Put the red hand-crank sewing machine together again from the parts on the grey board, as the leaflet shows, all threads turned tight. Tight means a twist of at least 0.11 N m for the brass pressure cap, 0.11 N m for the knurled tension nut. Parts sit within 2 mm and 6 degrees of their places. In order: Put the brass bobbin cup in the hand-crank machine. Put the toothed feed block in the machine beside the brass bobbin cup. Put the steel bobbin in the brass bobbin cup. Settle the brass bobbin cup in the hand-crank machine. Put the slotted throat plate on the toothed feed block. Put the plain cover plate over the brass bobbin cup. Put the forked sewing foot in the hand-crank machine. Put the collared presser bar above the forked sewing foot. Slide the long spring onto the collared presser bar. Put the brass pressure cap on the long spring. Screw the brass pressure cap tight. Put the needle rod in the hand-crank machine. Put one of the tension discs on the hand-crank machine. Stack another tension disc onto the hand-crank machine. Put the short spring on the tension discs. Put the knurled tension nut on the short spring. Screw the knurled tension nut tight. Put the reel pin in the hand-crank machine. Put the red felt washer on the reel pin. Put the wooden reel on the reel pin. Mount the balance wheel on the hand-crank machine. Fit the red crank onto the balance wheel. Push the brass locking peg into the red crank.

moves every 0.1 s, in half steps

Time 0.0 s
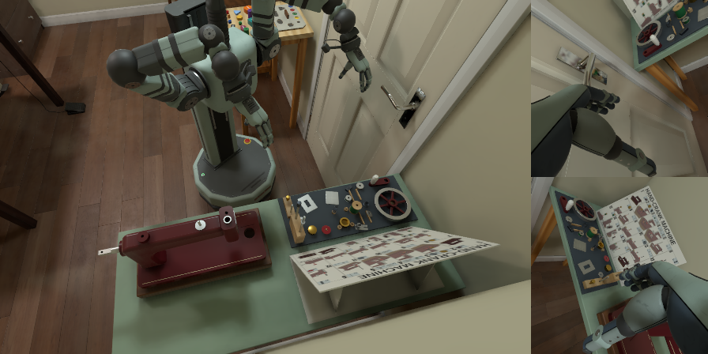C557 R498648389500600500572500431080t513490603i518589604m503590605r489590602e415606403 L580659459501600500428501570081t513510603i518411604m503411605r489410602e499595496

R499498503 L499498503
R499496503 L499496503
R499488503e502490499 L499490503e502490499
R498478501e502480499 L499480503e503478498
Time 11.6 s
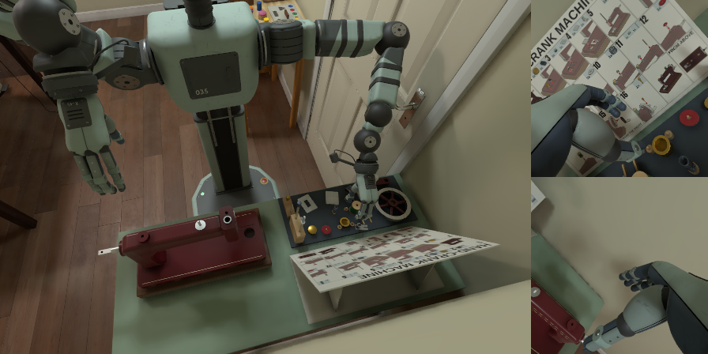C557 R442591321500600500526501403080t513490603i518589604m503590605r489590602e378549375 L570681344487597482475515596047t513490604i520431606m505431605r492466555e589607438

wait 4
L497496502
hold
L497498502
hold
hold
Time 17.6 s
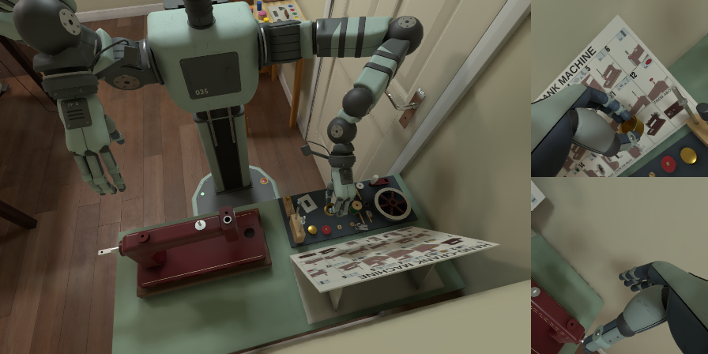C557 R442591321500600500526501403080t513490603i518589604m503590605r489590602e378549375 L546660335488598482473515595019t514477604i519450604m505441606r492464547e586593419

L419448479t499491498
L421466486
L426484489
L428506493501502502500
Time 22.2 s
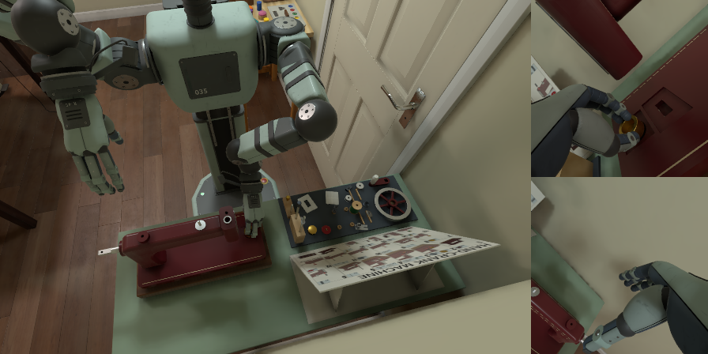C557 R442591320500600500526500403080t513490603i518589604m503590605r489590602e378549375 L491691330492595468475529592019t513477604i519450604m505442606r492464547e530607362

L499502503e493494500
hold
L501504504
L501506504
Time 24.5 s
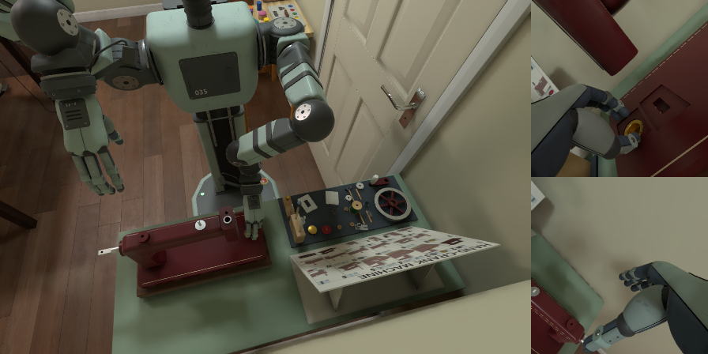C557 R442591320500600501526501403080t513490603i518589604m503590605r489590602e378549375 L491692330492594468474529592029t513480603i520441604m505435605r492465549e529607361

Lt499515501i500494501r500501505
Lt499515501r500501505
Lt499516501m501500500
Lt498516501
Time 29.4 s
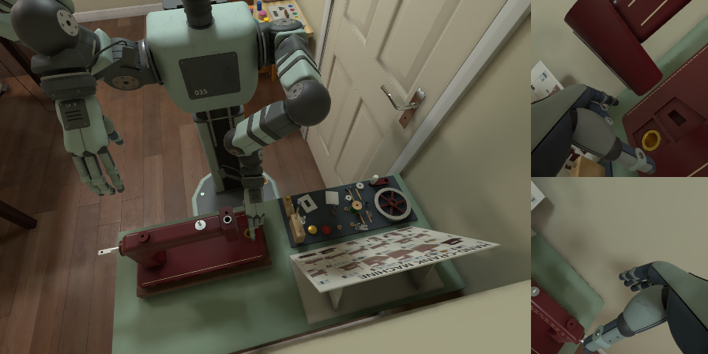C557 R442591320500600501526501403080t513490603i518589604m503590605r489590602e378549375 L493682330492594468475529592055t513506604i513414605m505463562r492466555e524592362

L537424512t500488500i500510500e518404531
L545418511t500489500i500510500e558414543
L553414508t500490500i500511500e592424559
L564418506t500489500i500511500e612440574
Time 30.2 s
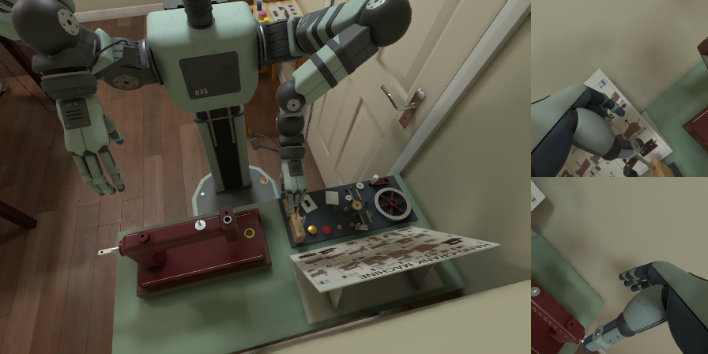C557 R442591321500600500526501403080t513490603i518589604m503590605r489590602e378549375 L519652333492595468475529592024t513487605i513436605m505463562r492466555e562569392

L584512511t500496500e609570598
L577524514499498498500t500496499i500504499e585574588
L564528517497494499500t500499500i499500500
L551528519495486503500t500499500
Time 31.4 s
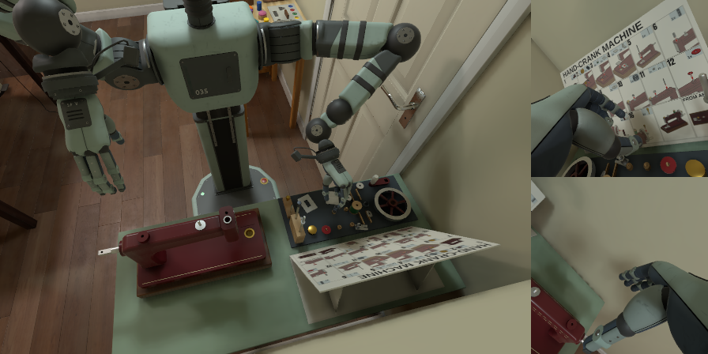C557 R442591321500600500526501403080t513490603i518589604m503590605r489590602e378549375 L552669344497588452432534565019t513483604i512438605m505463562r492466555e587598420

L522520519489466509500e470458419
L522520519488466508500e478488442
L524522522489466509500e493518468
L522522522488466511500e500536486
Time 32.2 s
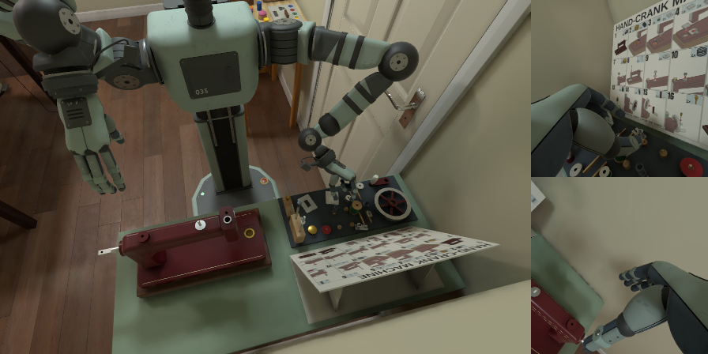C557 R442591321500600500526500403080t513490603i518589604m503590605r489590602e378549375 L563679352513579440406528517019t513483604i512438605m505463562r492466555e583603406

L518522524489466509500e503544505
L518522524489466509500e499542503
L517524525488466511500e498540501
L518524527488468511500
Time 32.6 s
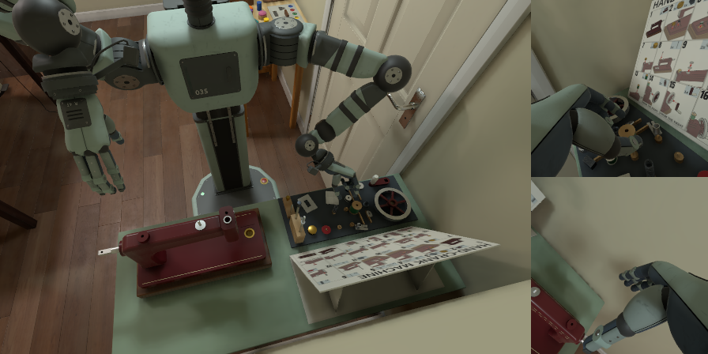C557 R442591321500600500526501403080t513490603i518589604m503590605r489590602e378549375 L567684357523575438403521489019t513483604i512438605m505463562r492466555e583612407

L519524528489466509500
L517524529489466509500
L517526532489466509500
L516526535489468509500
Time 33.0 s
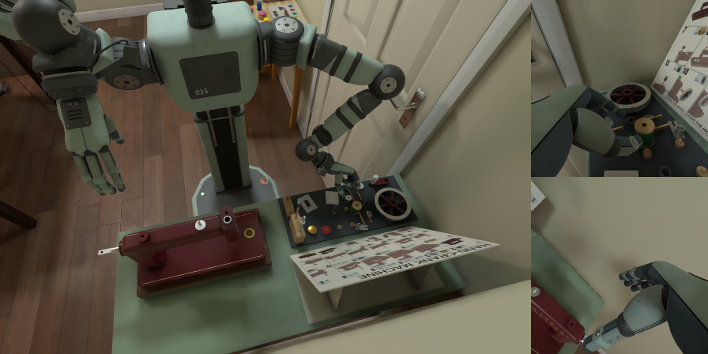C557 R442591321500600500526501403080t513490603i518589604m503590605r489590602e378549375 L572690363533572439408511463019t513483604i512438605m505463562r492466555e583619408

L517528539489468509500
L517526539491470508500
L514524539493476507500
L509522539493484504500
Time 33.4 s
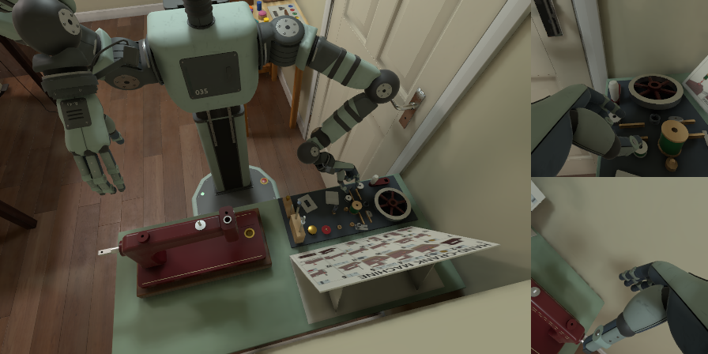C557 R442591321500600500526501403080t513490603i518589604m503590605r489590602e378549375 L576696371542571443418502443019t513483604i512438605m505463562r492466555e583625411

L507518536497492502500
L503510522
L499502510500498500500
hold
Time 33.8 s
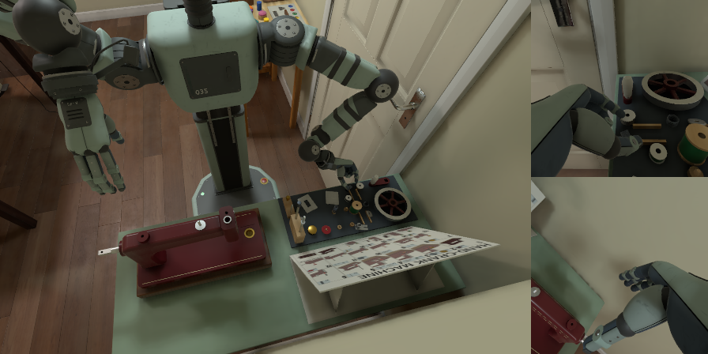C557 R442591321500600500526500403080t513490603i518589604m503590605r489590602e378549375 L577699376543570443420500440019t513483604i512438605m505463562r492466555e583626413

hold
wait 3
L497498499
hold
hold
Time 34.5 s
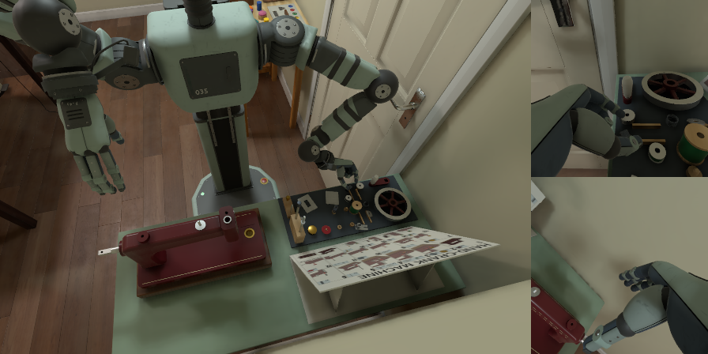C557 R442591321500600500526501403080t513490603i518589604m503590605r489590602e378549375 L577699376543570443420500439019t513483604i512438605m505463562r492466555e583626413

L503486508
L507476514
L506478513501500502500
L502484506505500504500
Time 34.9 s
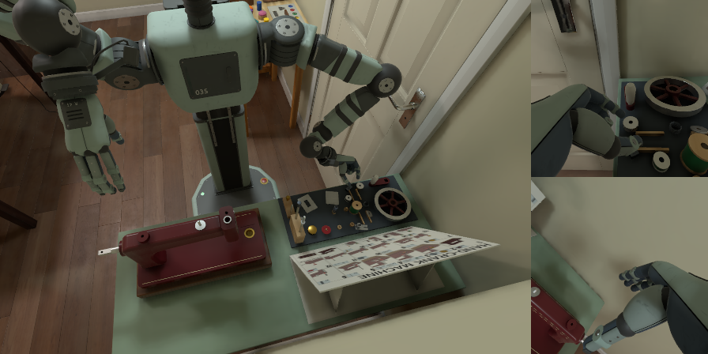C557 R442591321500600500526501403080t513490603i518589604m503590605r489590602e378549375 L578695378543571444420500439019t513483604i512438605m505463562r492466555e585623416

L496488498509500506500
L492492496513500508500
L494498494518500512500
L494504494520500516500
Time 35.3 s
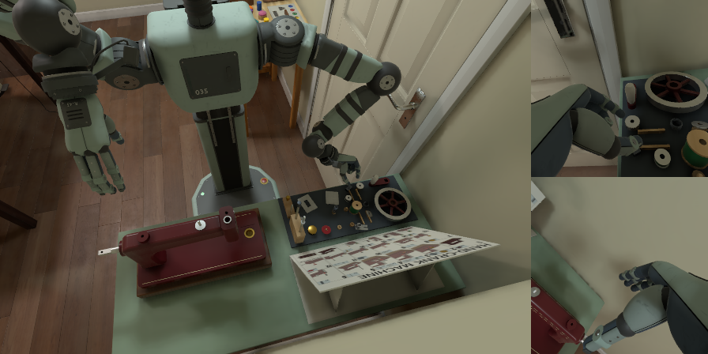C557 R442591321500600500526501403080t513490603i518589604m503590605r489590602e378549375 L577694377538579451420501439019t513483604i512438605m505463562r492466555e585624418

L492506496516502513500e496526515
L496504498510502508500e499526532
L497502499509500506500e497532538
L495504496509500506500e492540542
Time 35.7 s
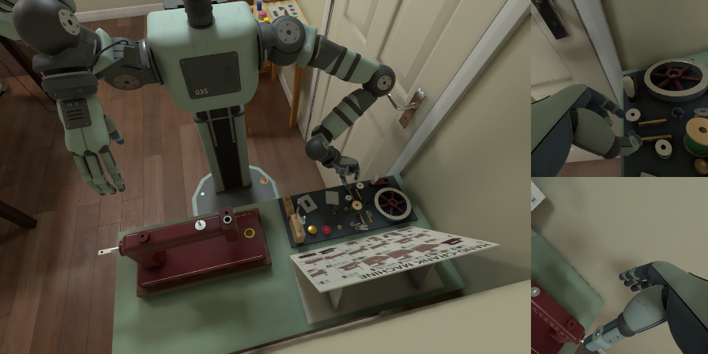C557 R442591321500600500526501403080t513490603i518589604m503590605r489590602e378549375 L576696376531586459420500440019t513483604i512438605m505463562r492466555e584630424

L502502499509500506500e489542548
L503500498509500506500e487542549
L502502499509500506500e481546547
L499502498507500507500e475550545
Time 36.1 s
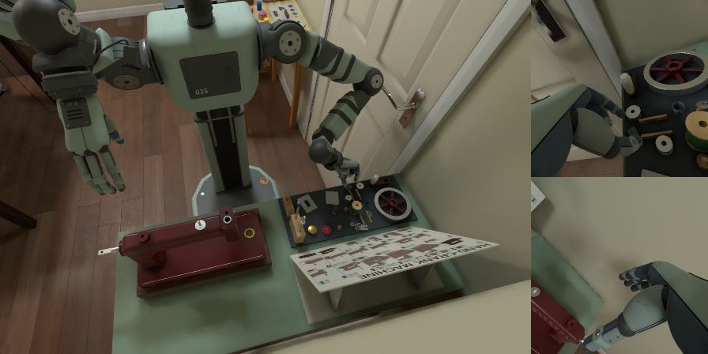C557 R442591321500600500526501403080t513490603i518589604m503590605r489590602e378549375 L576697376526591467420501440019t513483604i512438605m505463562r492466555e581640434

L501502497506500506500e470552542
L503506498508500504500e464554536
L504506502508500504500e469542525
hold
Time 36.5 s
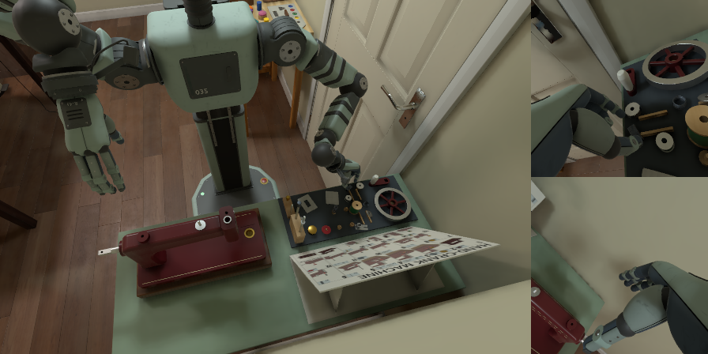C557 R442591321500600500526501403080t513490603i518589604m503590605r489590602e378549375 L576699376522594473420501440019t513483604i512438605m505463562r492466555e574650442

L501498502
hold
hold
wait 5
L498500501
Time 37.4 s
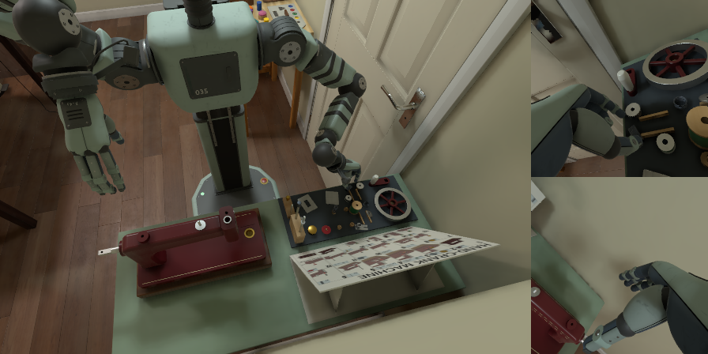C557 R442591321500600500526501403080t513490603i518589604m503590605r489590602e378549375 L577698376522594473420501440019t513483604i512438605m505463562r492466555e574650442

L498504501500498500500
L498508501
L498510501e501498494
L498510501e503496493
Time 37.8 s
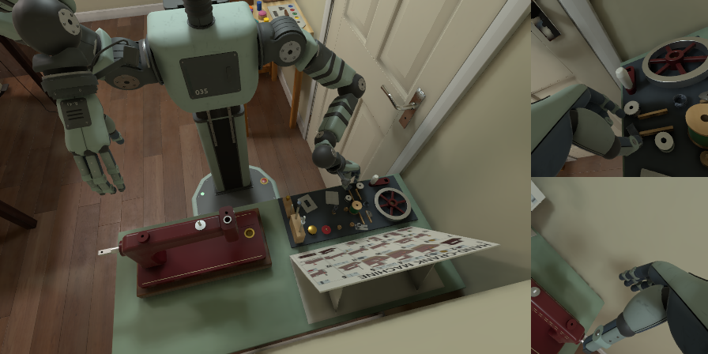C557 R442591321500600500526501403080t513490603i518589604m503590605r489590602e378549375 L577700376522594473421501439019t513483604i512438605m505463562r492466555e574651442

L499510503498498501500e503498493
L499510503e501500494
L498508501e501500494
L498508501e500502493
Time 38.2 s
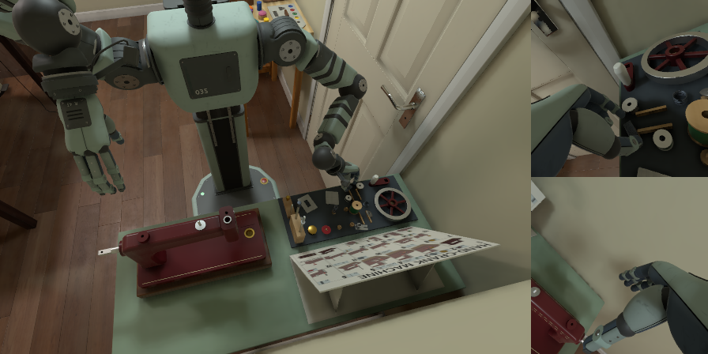C557 R442591321500600500526501403080t513490603i518589604m503590605r489590602e378549375 L577703376522594473421500439019t513483604i512438605m505463562r492466555e574650440

L498510501e500502493
L498508501e500500493
L499506503e500498493
L499504503e501498494
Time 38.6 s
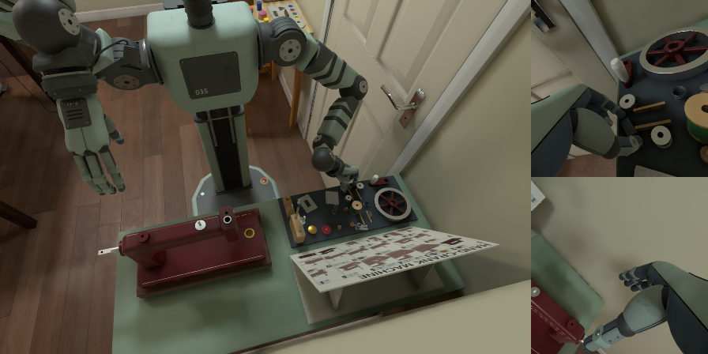C557 R442591321500600500526501403080t513490603i518589604m503590605r489590602e378549375 L577705376522594473421500439019t513483604i512438605m505463562r492466555e575650439

L498502501e501500494
L497502502e500500493
L498502501e502498492
L498502501e500498493
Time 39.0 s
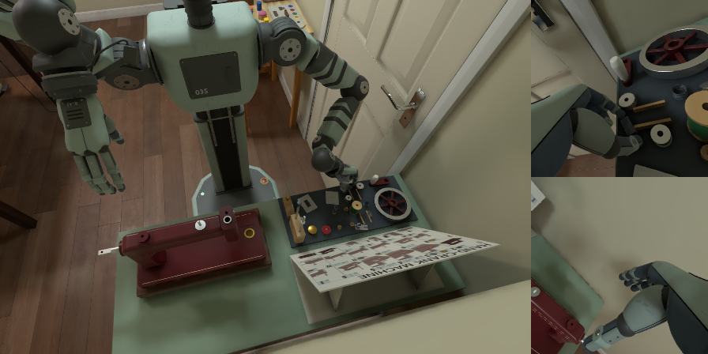C557 R442591321500600500526501403080t513490603i518589604m503590605r489590602e378549375 L577705376522594472421500439019t513483604i512438605m505463562r492466555e575649438

L498498501e498502501
hold
hold
hold
hold
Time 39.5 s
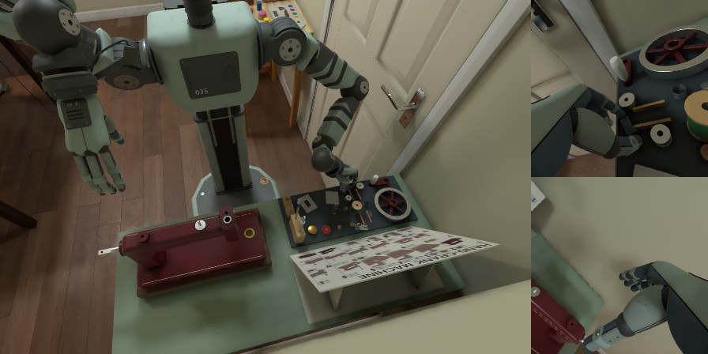C557 R442591321500600500526501403080t513490603i518589604m503590605r489590602e378549375 L576705376522594473421500439019t513483604i512438605m505463562r492466555e575649438

hold
hold
L499496503503500501500
hold
L498496501
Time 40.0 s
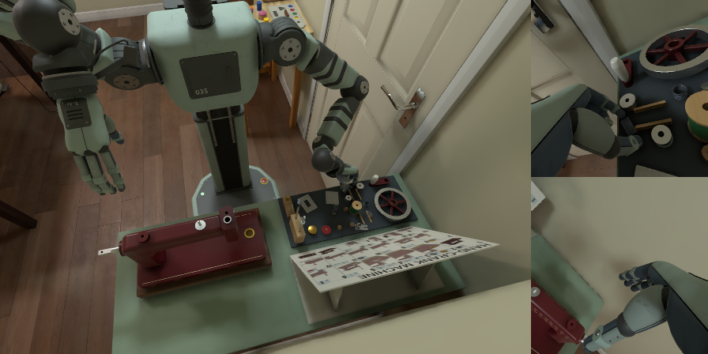C557 R442591321500600500526501403080t513490603i518589604m503590605r489590602e378549375 L577705376521594474421501439019t513483604i512438605m505463562r492466555e575649438

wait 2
Lt499498500i500502500
Lt499495500i500505500
Lt500495500i500505500
Lt500495500i500505500
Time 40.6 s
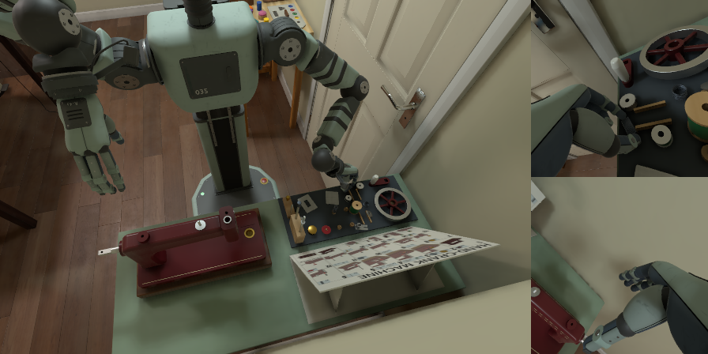C557 R442591321500600500526501403080t513490603i518589604m503590605r489590602e378549375 L577705376521594474421501439014t512479604i512442605m505463562r492466555e575649438

Lt500496500i500506500
Lt501498499i501504499
Lt501493498i501507498m500500498r500500499
Lt501490497i502510497m500500497r500500497
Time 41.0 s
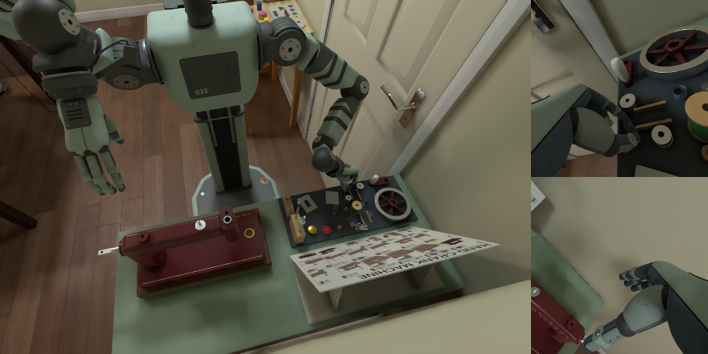C557 R442591321500600500526501403080t513490603i518589604m503590605r489590602e378549375 L577705376521594474421501439012t513478604i513444605m505463561r492466555e575649438

hold
Lt501490498m500500497
Lm500500497r500500498
Lr500500498
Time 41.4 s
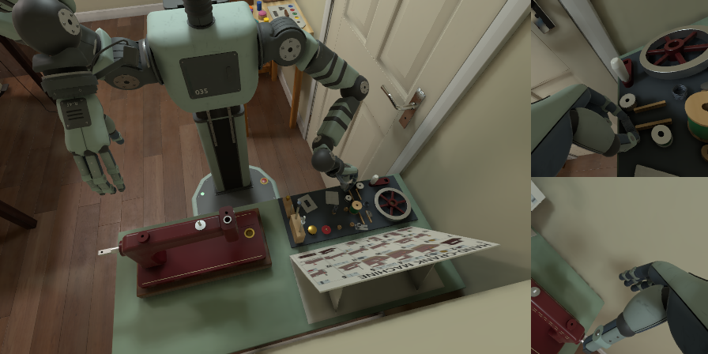C557 R442591321500600500526501403080t513490603i518589604m503590605r489590602e378549375 L576705376521594474421501439011t513478604i513444605m505463557r492466551e575649438

Lm500500497r500500498
hold
L498494501496504501500m500500498r500499498
L498486501492508498500m500500498
L498476501487512499500
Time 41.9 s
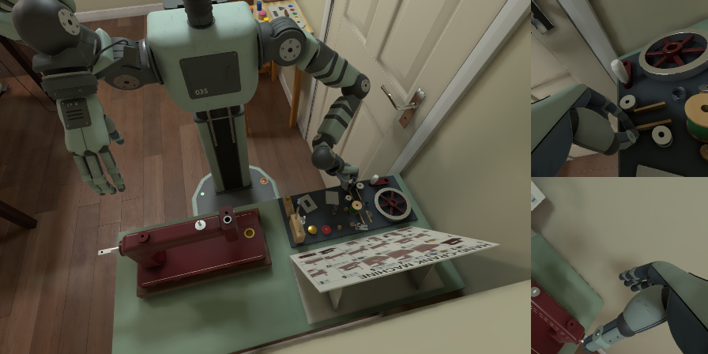C557 R442591321500600500526501403080t513490603i518589604m503590605r489590602e378549375 L576703376521593470419499441007t513474604i514447605m505463555r492465549e576648439

L495470496487516502500t501493498i501508498m500499498r500499498e520468508
L484464484486520504500
L472458468484526506500
L458458458487530506500t501491497r500499499e506492487
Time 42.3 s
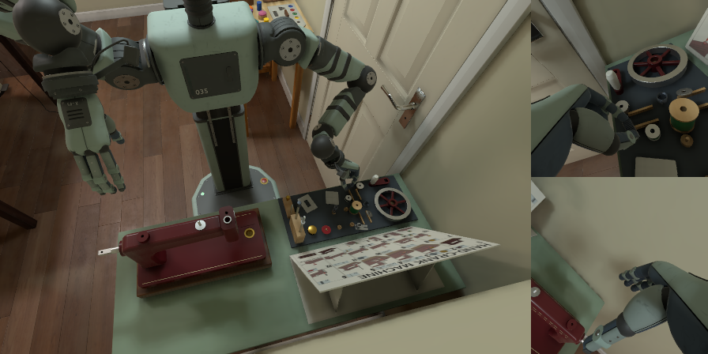C557 R442591321500600500526501403080t513490603i518589604m503590605r489590602e378549375 L573696372512590457411491455007t513475604i514448605m505462553r492464547e579642441

L446460452493532507500e501504476
L433464451496536505500
L425468456499536503500
L420470462502536499500
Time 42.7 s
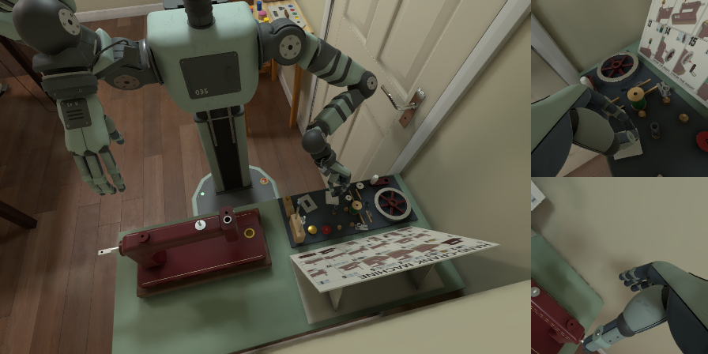C557 R442591321500600500526501403080t513490603i518589604m503590605r489590602e378549375 L558688360497589454403486480007t512475604i514448605m505462553r492464547e579644434

L417474469501534494500
L414476476499534491500
L415480480498534489500e484516458
L418482485498534489500e482518459
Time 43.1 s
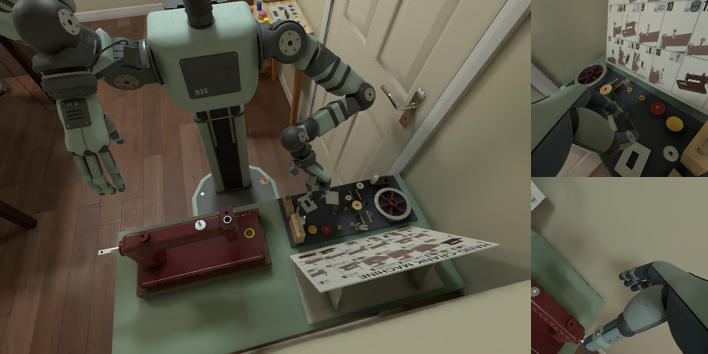C557 R442591321500600500526501403080t513490603i518589604m503590605r489590602e378549375 L540683354491589455400493506007t512475604i514448605m505462553r492464547e576647424

L418484489496534491500e482514455
L421488490493534490500e482510455
L424492491491534489500e480508456
L427496491489532491500t502491498i500507498e482502455
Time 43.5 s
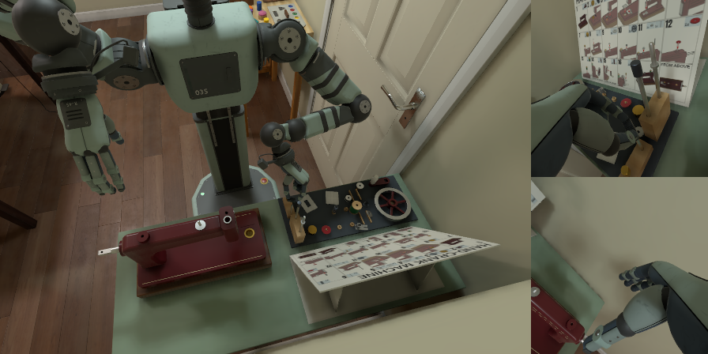C557 R442591321500600500526501403080t513490603i518589604m503590605r489590602e378549375 L522680351487588454405503532007t512475604i514448605m505462553r492464547e572649414

L432498492488532493500e484496458
L438502491486532497500e489490462
L443506490484532498500
L449508488484532498500
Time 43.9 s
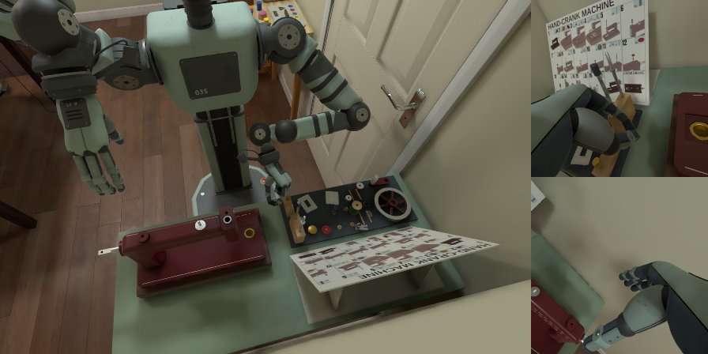C557 R442591321500600500526501403080t513490603i518589604m503590605r489590602e378549375 L508681349478583449416511553007t513475604i513448605m505462553r492464547e569647404

L452512486487534499500
L457514486490534499500
L460514486494534499500
L467514486502534496500
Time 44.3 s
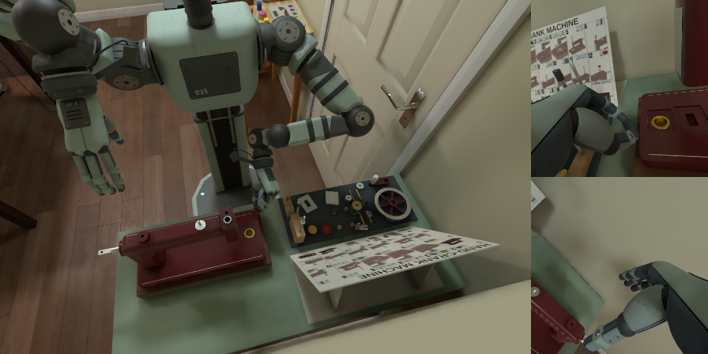C557 R442591321500600500526501403080t513490603i518589604m503590605r489590602e378549375 L497684345466580450433517572007t513475604i513448605m505462553r492464547e566637390

L468514485509534492500
L473512484513532491500
L477512487517530489500e447384420
L482508488519528485500e440378432
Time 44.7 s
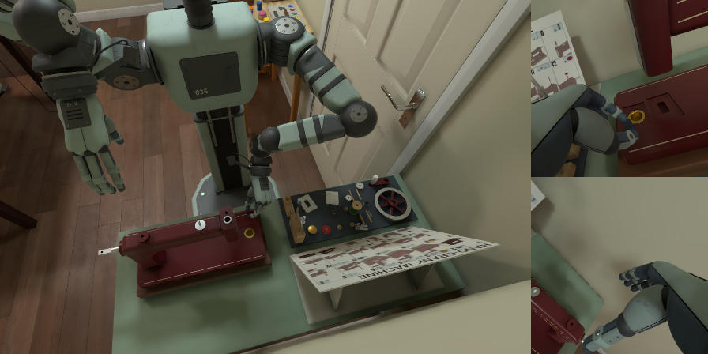C557 R442591321500600500526500403080t513490603i518589604m503590605r489590602e378549375 L491687342461586466454514588007t513475604i513448605m505462553r492464547e558618375

L487506487519526485500e462404465
L489504491518522488500e484442487
L491500494515518490500e488466493
L495500496512514492500
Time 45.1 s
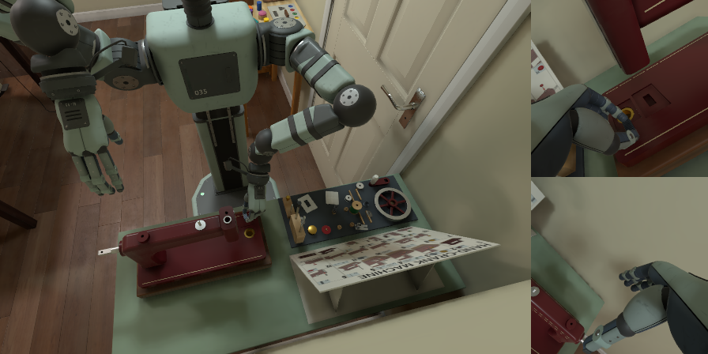C557 R442591321500600500526501403080t513490603i518589604m503590605r489590602e378549375 L489688340466593484470505595007t513475604i513448605m505462553r492464547e551603370

L496500498508510494500
L497498499505504497500
hold
hold
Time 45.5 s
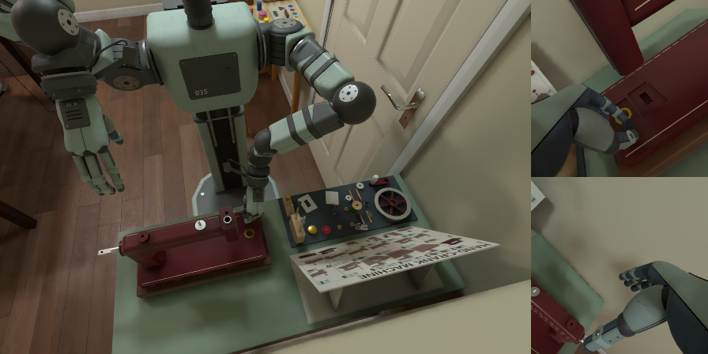C557 R442591320500600501526501403080t513490603i518589604m503590605r489590602e378549375 L488689339468594490475502597007t513475604i513448605m505462553r492464547e550601370

L499500503
hold
hold
L500500500499500503500
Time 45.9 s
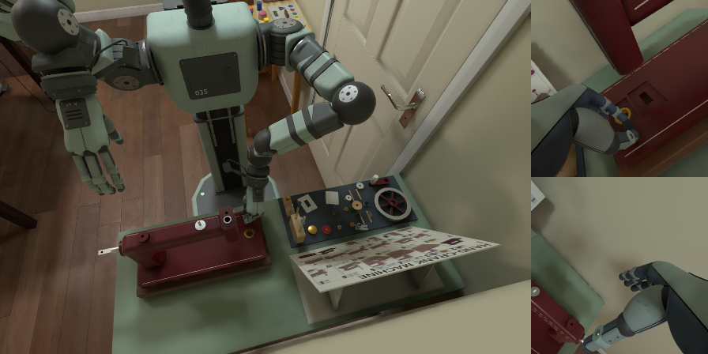C557 R442591321500600500526501403080t513490603i518589604m503590605r489590602e378549375 L488689339468594490474502597007t513475604i513448605m505462553r492464547e550602369

L500502500498500504500
L501502502498500504500
L501502502498500504500
L501500502498500504500
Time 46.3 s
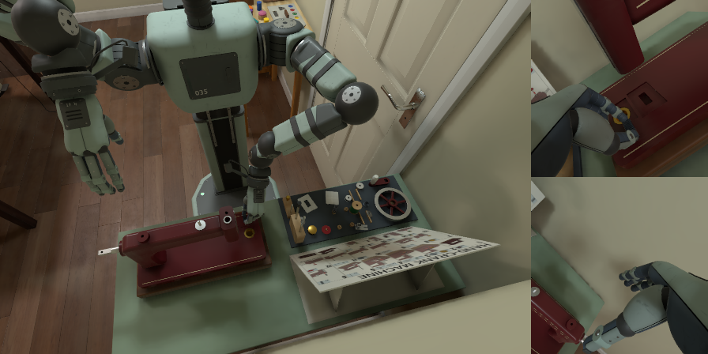C557 R442591321500600500526501403080t513490603i518589604m503590605r489590602e378549375 L488690339465593489474502597007t513475604i513448605m505462553r492464547e553603371

L503500501
L501502502499500503500
L500502500499500506500
L501502502
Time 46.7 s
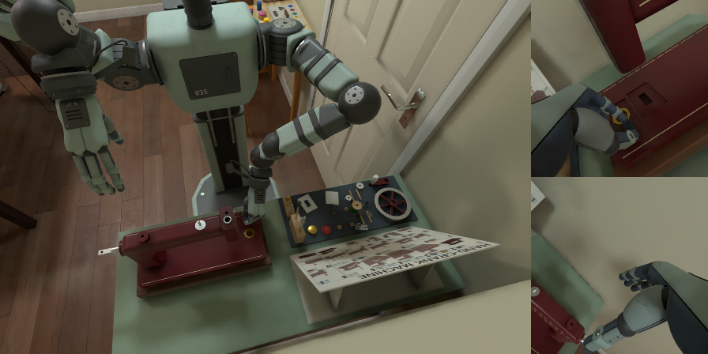C557 R442591321500600500526501403080t513490603i518589604m503590605r489590602e378549375 L488690338463592488474502597007t513475604i513448605m505462553r492464547e555604372

L501502502499500503500
L500502500499500506500
hold
L501500502498500504500
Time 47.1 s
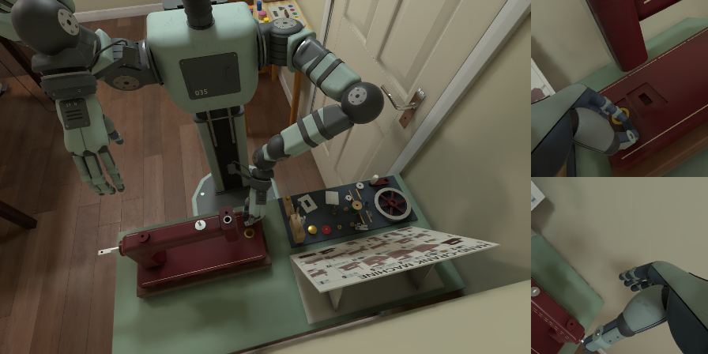C557 R442591321500600500526501403080t513490603i518589604m503590605r489590602e378549375 L488691338460591488474502597007t513475604i513448605m505462553r492464547e557605373

L501502502498500504500
L501502502499500503500
L501502502499500503500
L501502502498500504500
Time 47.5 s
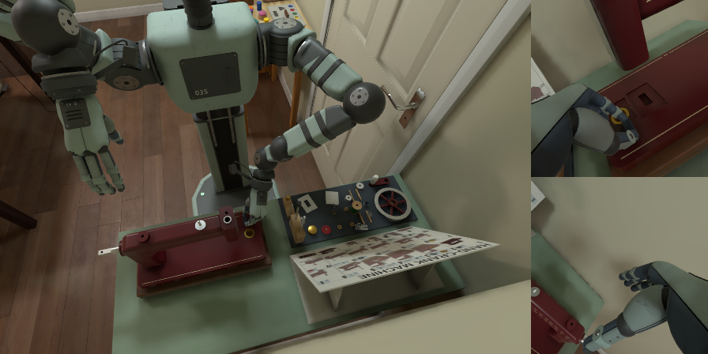C557 R442591321500600500526501403080t513490603i518589604m503590605r489590602e378549375 L489691338458590487474502597007t513475604i513448605m505462553r492464547e558606374

L500502500498500504500
L500504500499500503500
L501498502500500500500
hold
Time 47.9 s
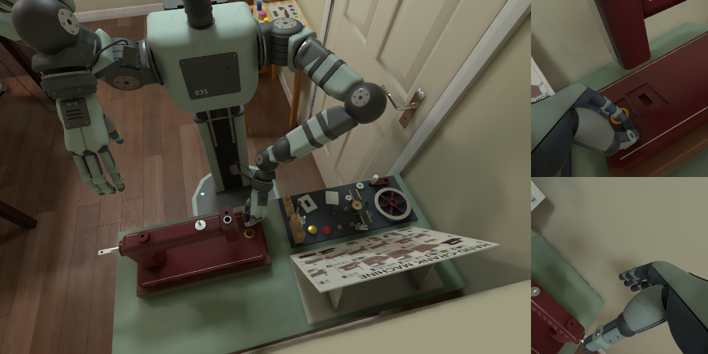C557 R442591321500600500526500403080t513490603i518589604m503590605r489590602e378549375 L489692338456589486474502597008t513475604i513448605m505462553r492464547e559606375

hold
hold
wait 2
Lt501493498i501504499
L499500503501500502500t500498500i500501500
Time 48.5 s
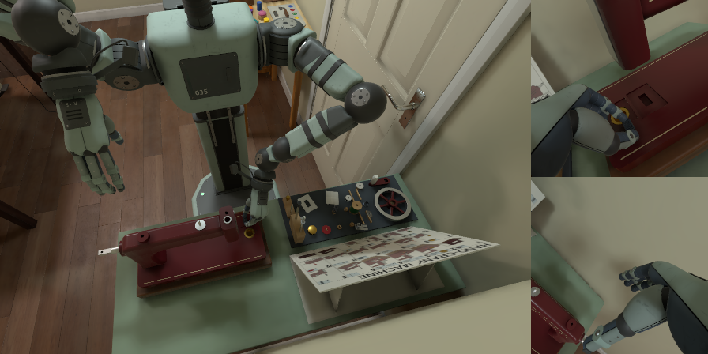C557 R442591321500600500526501403080t513490603i518589604m503590605r489590602e378549375 L488692338456589486474502597008t513475604i513447605m505462553r492464547e559606375

Lt500501500i500499500
hold
Lt500502500i500499500
Lt500502500i500499500
